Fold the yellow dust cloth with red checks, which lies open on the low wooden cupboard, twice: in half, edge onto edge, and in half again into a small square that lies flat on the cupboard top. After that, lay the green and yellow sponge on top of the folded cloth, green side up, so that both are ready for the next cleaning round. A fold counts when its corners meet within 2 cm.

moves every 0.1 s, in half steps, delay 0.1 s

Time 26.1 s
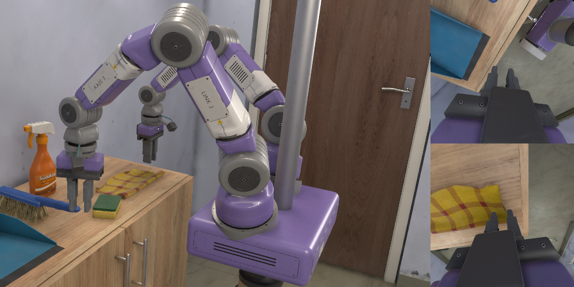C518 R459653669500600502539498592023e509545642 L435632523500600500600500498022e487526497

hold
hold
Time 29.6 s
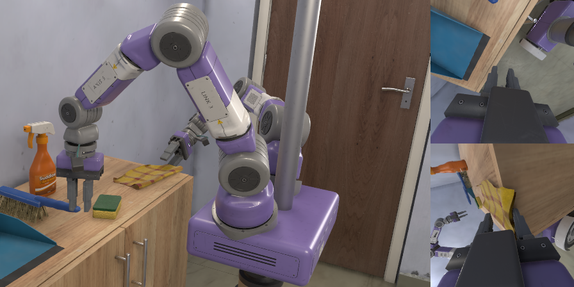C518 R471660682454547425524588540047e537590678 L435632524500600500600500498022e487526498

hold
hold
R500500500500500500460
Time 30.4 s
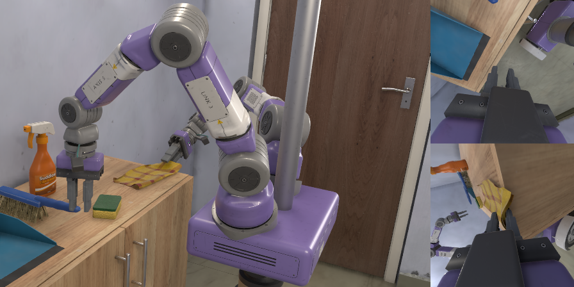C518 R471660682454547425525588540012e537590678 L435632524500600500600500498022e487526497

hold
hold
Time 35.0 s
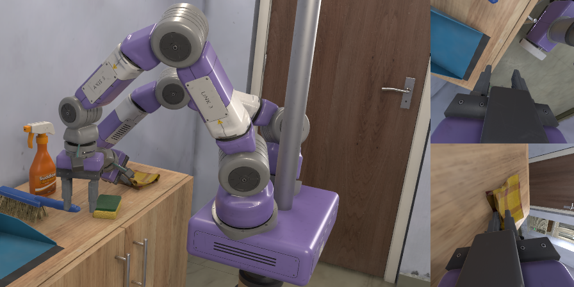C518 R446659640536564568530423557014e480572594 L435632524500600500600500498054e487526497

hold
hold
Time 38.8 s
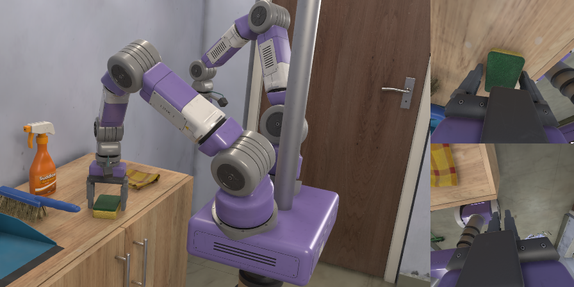C518 R498631677500600500538500593014e543526640 L438662590500600500600500499082e461550542

hold
hold
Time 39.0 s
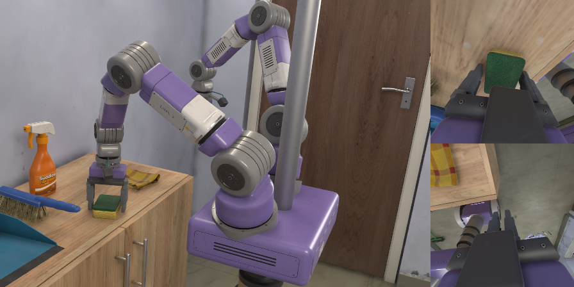C518 R498631677500600500538500593014e543526640 L438663590500600500600500499082e460550542

hold
hold
L502500499
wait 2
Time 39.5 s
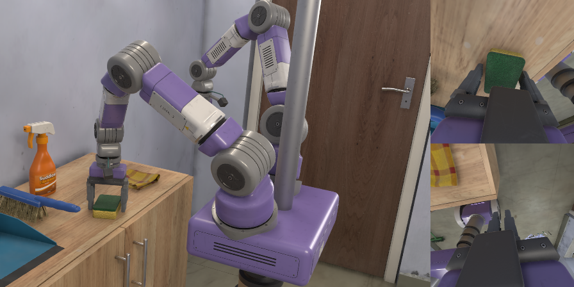C518 R498631677500600500538500593014e543526640 L438662590500600500600500499082e461550542

hold
L500500500500500500497
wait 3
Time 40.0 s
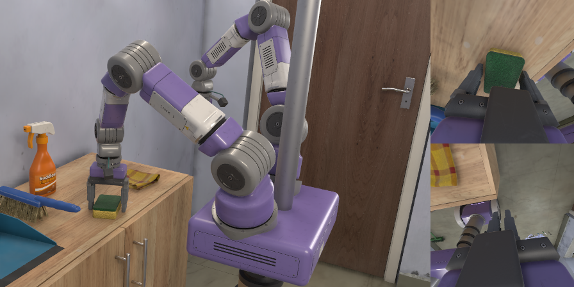C518 R498631677500600500538500593014e543526640 L438662590500600500600500499082e461550542

hold
L500500500500500500497
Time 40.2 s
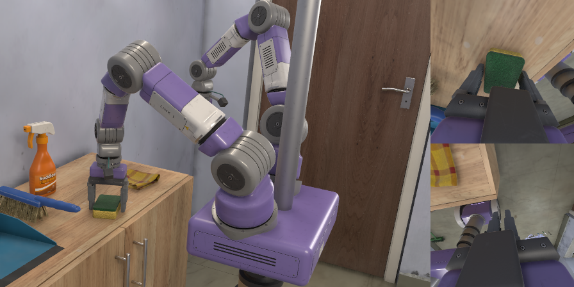C518 R498631677500600500538500593014e543526640 L438662590500600500600500499079e461550542

hold
L500500500500500500497
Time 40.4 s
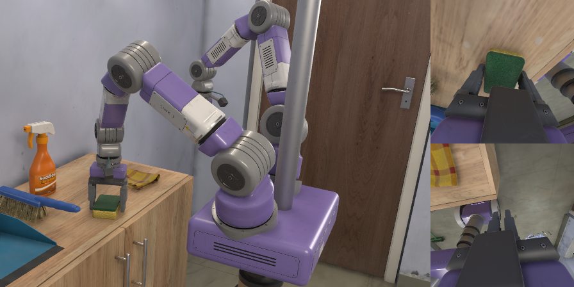C518 R498631677500600500538500593014e543526640 L438662590500600500600500499076e461550542

hold
L500500500500500500497
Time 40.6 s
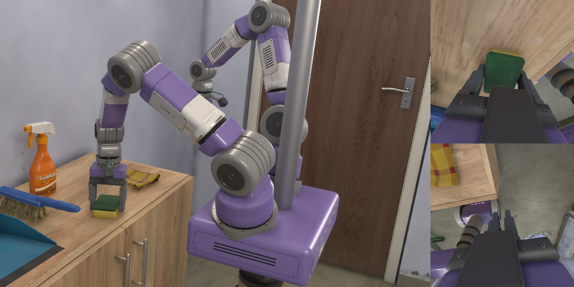C518 R498631677500600500538500593014e543526640 L438662590500600500600500499073e461550542

hold
L500500500500500500497
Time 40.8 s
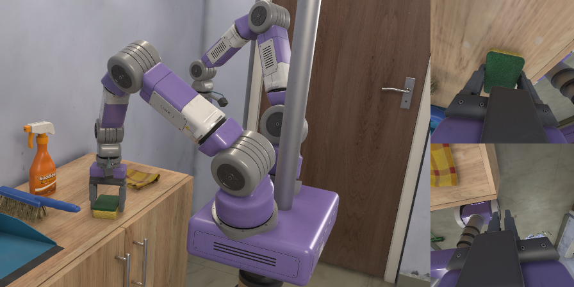C518 R498631677500600500538500593014e543526640 L438662590500600500600500499070e461550542

hold
L500500500500500500497
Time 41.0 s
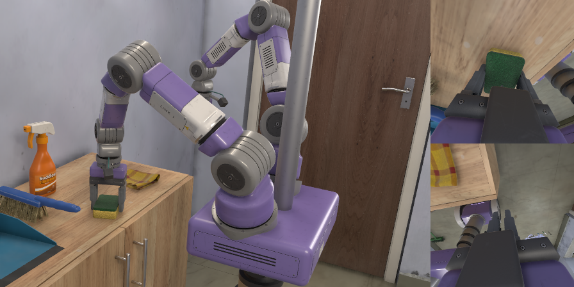C518 R498631677500600500538500593014e543526640 L438662590500600500600500499067e461550542

hold
L500500500500500500497
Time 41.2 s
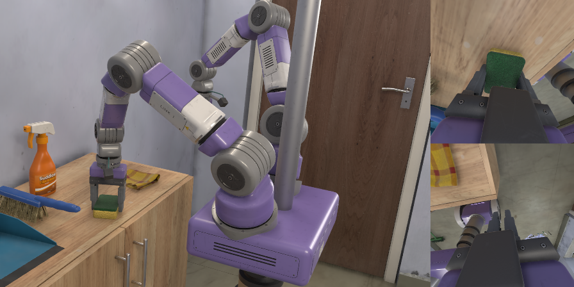C518 R498631677500600500538500593014e543526640 L438662590500600500600500499064e461550542

hold
L500500500500500500497
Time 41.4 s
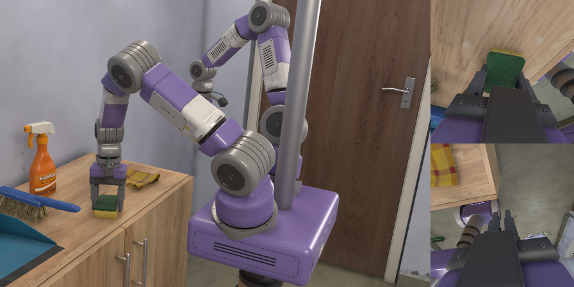C518 R498631677500600500538500593014e543526640 L438662590500600500600500499062e461550542

hold
L500500500500500500497
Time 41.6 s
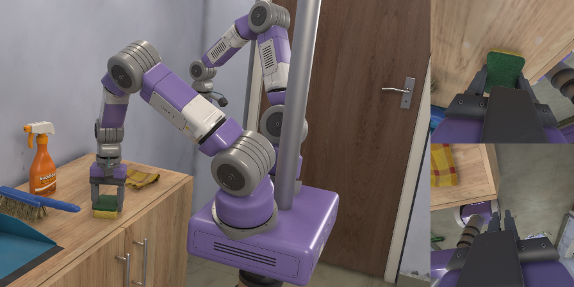C518 R498631677500600500538500593014e543526640 L438662590500600500600500499058e461550542

hold
L500500500500500500497
hold
L500500500500500500497
hold
L500500500500500500497
L500494500
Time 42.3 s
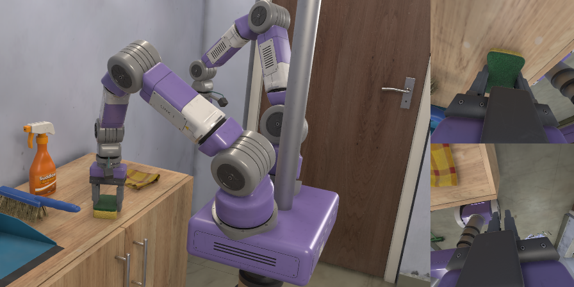C518 R498631677500600500538500593014e543526640 L438662590500600500600500499055e461550542

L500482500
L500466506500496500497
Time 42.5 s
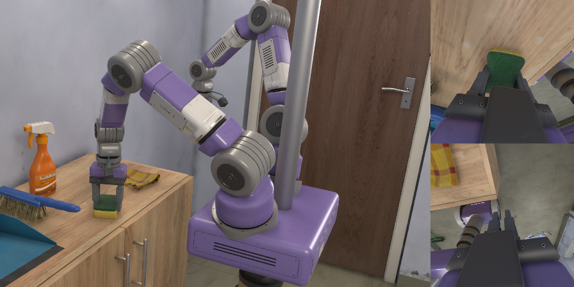C518 R498631677500600500538500593014e543526640 L438662590500600500600500499054e461550542

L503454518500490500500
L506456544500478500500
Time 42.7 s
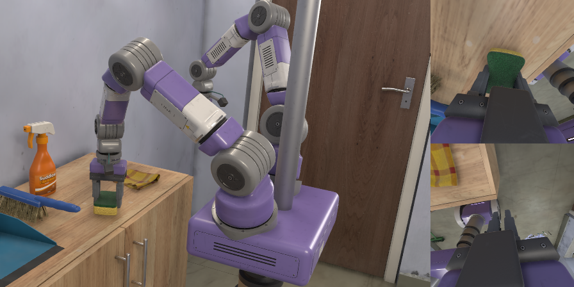C518 R498631677500600500538500593014e543526640 L438658590500600500600500501055e462548541

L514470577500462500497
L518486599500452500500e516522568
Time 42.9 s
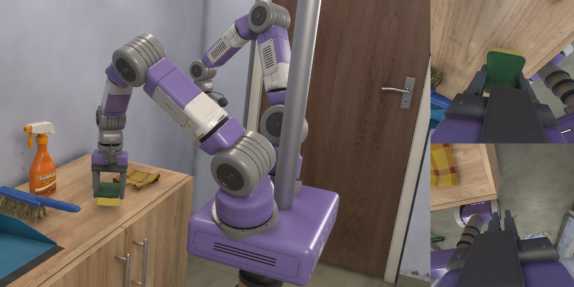C518 R498631677500600500538500593014e543526640 L439654593500600500600500505061e464546543

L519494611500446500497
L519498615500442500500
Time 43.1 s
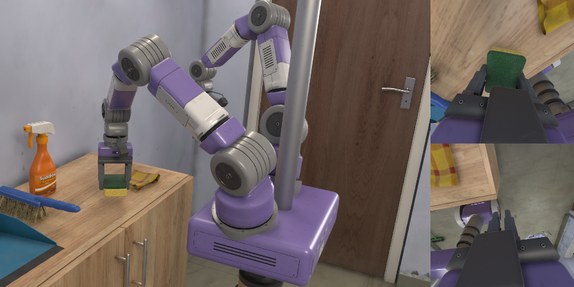C518 R498632677500600500538500593014e543526640 L441651606500600500596500527064e466548550

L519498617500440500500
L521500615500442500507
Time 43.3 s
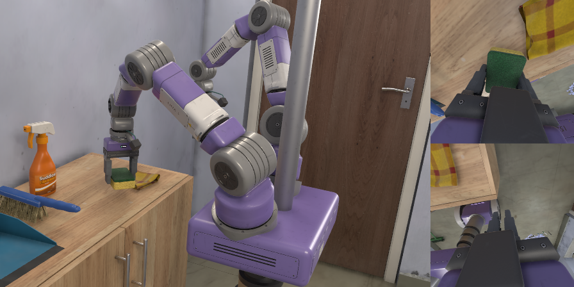C518 R498631677500600500538500593014e543526640 L443651618500600500588500547065e469553560

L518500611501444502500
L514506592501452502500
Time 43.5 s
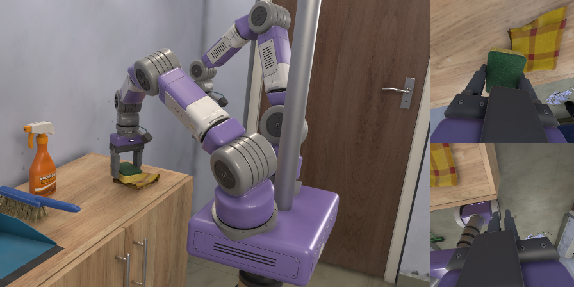C518 R498631677500600500538500593014e543526640 L446651631501600499575500566065e472559570

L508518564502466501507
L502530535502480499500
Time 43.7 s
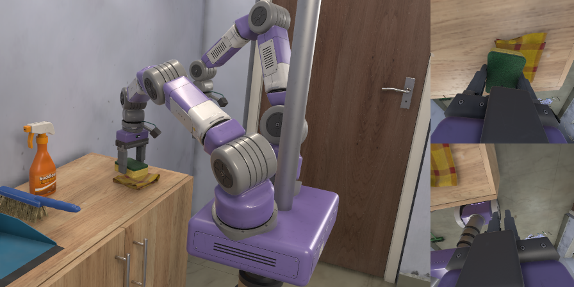C518 R498631677500600500538500593014e543526640 L448652642500600499561501579062e477567579

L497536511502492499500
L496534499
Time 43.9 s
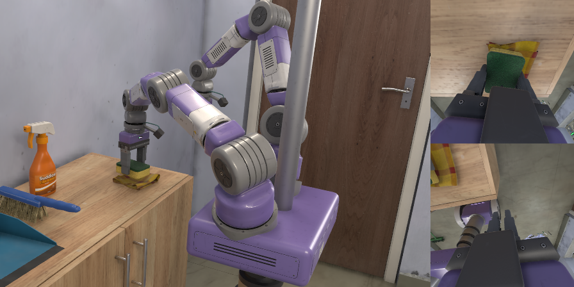C518 R498631677500600500538500593014e543526640 L448655646500600499554500584062e478573582

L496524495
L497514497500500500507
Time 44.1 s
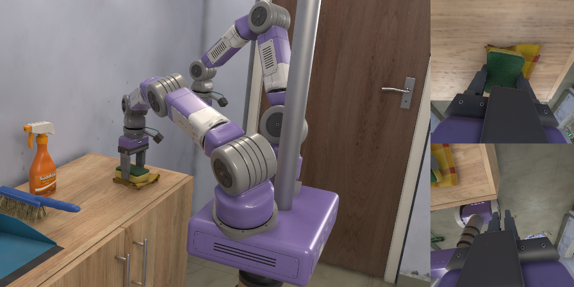C518 R498631677500600500538500593014e543526640 L448658646500600500553500584060e478575582

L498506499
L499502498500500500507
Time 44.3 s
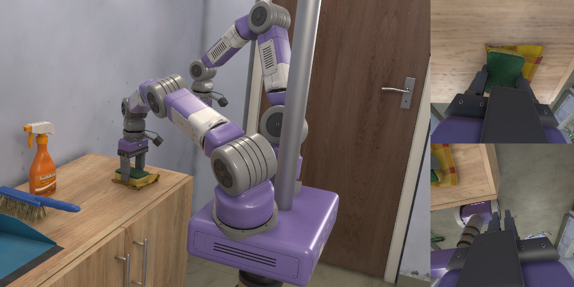C518 R498631677500600500538500593014e543526640 L447660646500600500554500584059e477575582

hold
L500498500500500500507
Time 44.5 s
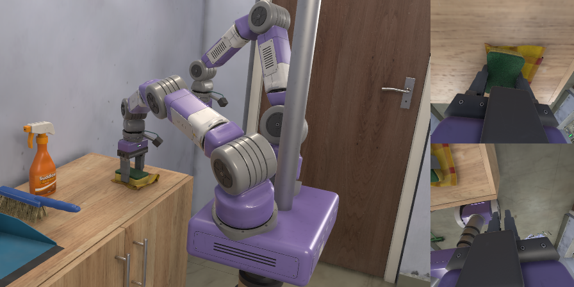C518 R498631677500600500538500593014e543526640 L447661646500600500553500584057e477575582

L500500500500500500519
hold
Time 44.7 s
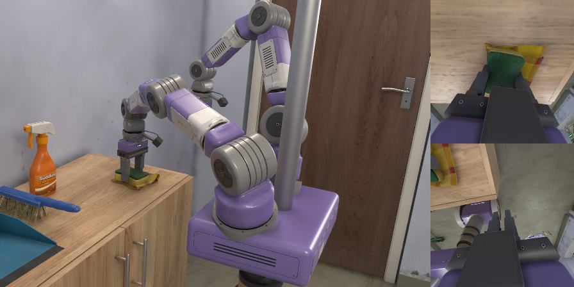C518 R498631677500600500538500593014e543526640 L447660646500600500553500585056e477575582

L500500500
hold
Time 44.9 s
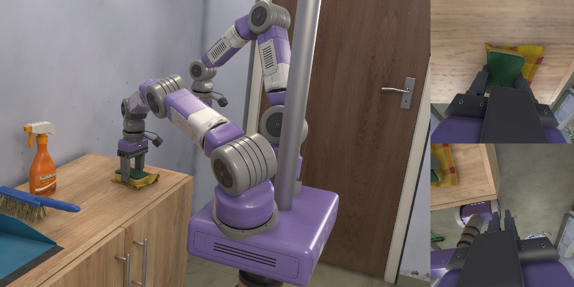C518 R498631677500600500538500593014e543526640 L447661646500600500553500584063e477575582

hold
hold
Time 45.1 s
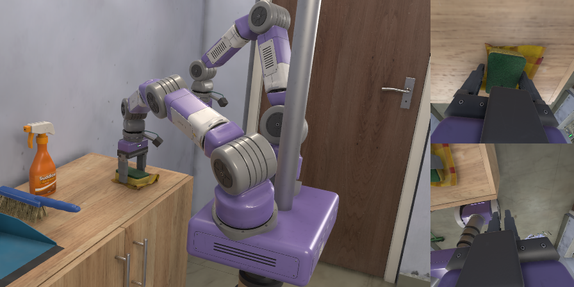C518 R498631677500600500538500593014e543526640 L447661646500600500553500585076e477575582

L500498500
L500490500
L500476500
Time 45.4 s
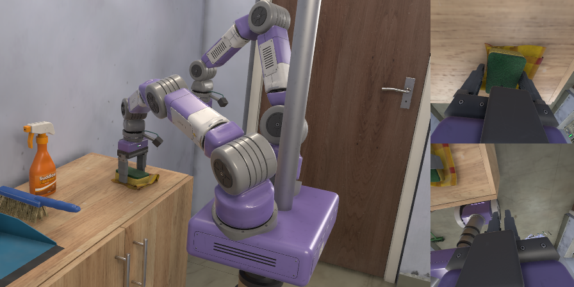C518 R498631677500600500538500593014e543526640 L447660646500600500553500585076e477575582

L501458498
L504444491
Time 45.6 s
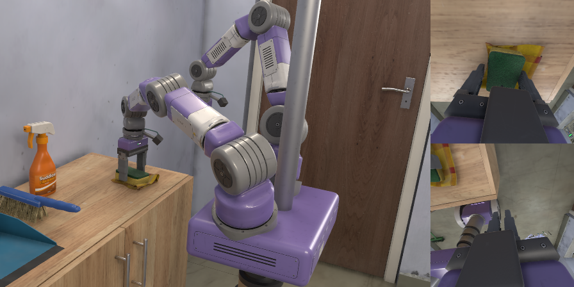C518 R498631677500600500538500593014e543526640 L447658646500600500553500585076e477574582

L508442471
L516446447
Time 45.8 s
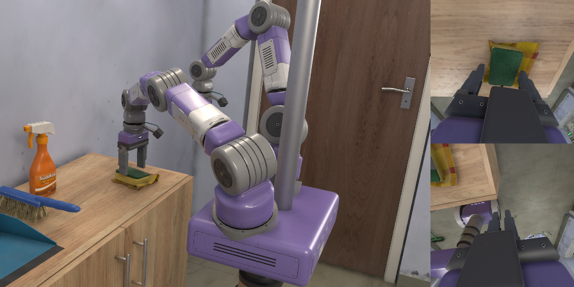C518 R498631677500600500538500593014e543526640 L448652645500600500553500585076e478569580

R500500500 L521452427
L525456414
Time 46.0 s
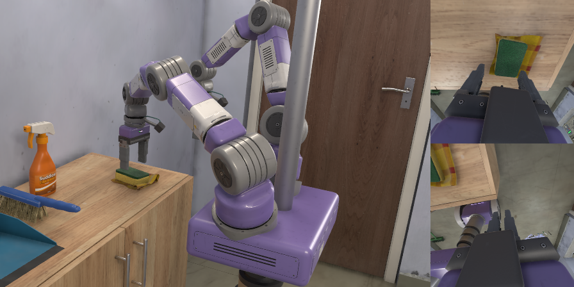C518 R498632677500600500538500593014e543526640 L449646639500600500553500584076e478559575

L527458407
L529460406
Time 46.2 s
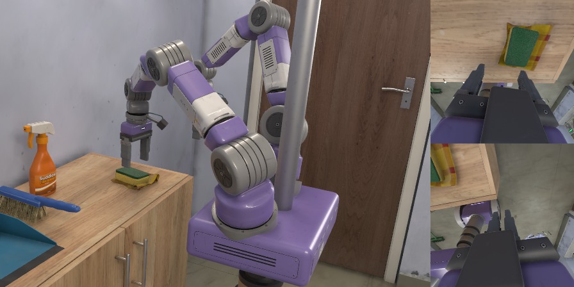C518 R498632677500600500538500593014e543526640 L451642632500600501554500584076e478549568

L526464411
L523468422
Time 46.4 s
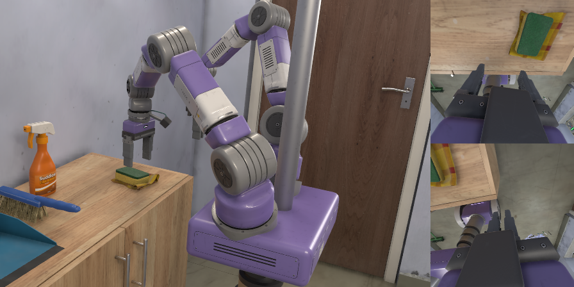C518 R498632677500600500538500593014e543526640 L455636619500600501553499584076e480540559

L517476443
L511486466
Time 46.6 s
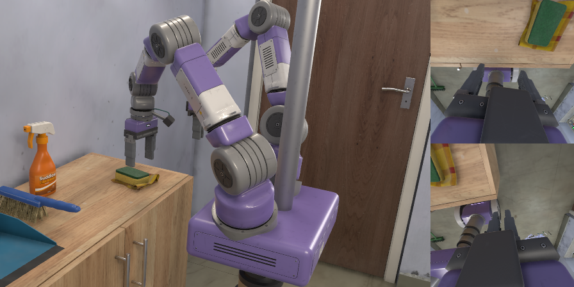C518 R498631677500600500538500593014e543526640 L458632611500600501554499584076e482534551

L504494484
L501498496
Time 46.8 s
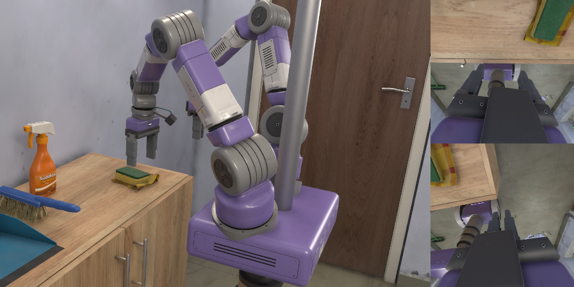C518 R498631677500600500538500593014e543526640 L459631606500600501553499584076e483531548

hold
hold
